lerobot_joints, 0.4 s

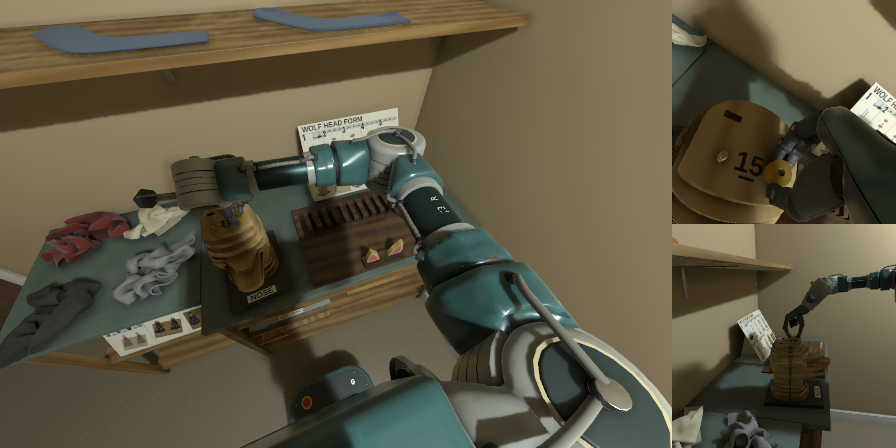R joints 83 14 -88 100 47 -92 92, 546 87 275, -1 1 -100, 99 -13 -1, 20, tips 14 28 124, 24 63 125, 6 63 125, -10 42 56, -22 41 51. Torso joints 807. Base. Head -20 53. Camera 123 -28 720, 56 -20 -80, -34 -94 0
{"j1.pos": 83.1, "j2.pos": 14.5, "j3.pos": -88.5, "j4.pos": 99.8, "j5.pos": 46.7, "j6.pos": -92.0, "j7.pos": 91.7, "grip.pos": 21, "thumb_x.pos": 14.2, "thumb_y.pos": 28.1, "thumb_z.pos": 124.4, "index_x.pos": 23.7, "index_y.pos": 63.1, "index_z.pos": 124.7, "middle_x.pos": 6.4, "middle_y.pos": 63.2, "middle_z.pos": 124.9, "ring_x.pos": -10.3, "ring_y.pos": 42.0, "ring_z.pos": 56.3, "little_x.pos": -21.8, "little_y.pos": 41.5, "little_z.pos": 51.0, "t1.pos": 807.3, "forward.pos": 0.0, "left.pos": 0.0, "turn_left.pos": 0.0, "pan.pos": -20.1, "tilt.pos": 53.3}

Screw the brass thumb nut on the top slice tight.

{"j1.pos": 89.6, "j2.pos": 1.6, "j3.pos": -94.8, "j4.pos": 83.6, "j5.pos": 61.7, "j6.pos": -109.4, "j7.pos": 127.4, "grip.pos": 6, "thumb_x.pos": 14.9, "thumb_y.pos": 34.4, "thumb_z.pos": 122.3, "index_x.pos": 23.1, "index_y.pos": 60.2, "index_z.pos": 123.8, "middle_x.pos": 5.8, "middle_y.pos": 60.3, "middle_z.pos": 123.9, "ring_x.pos": -10.1, "ring_y.pos": 43.3, "ring_z.pos": 55.8, "little_x.pos": -21.5, "little_y.pos": 41.5, "little_z.pos": 51.0, "t1.pos": 801.8, "forward.pos": 0.0, "left.pos": -0.1, "turn_left.pos": 0.0, "pan.pos": -20.0, "tilt.pos": 53.2}
